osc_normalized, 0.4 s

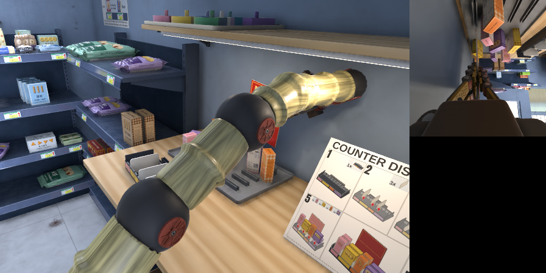R 853 187 240, 11 82 -56, -99 10 -5, 3. Base. Camera 10 -331 565, 63 67 -39, 73 -68 2

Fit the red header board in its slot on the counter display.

[-0.437, 0.230, 0.028, 0.178, 0.057, 0.045, 1.00, 0.000, 0.000, 0.000]
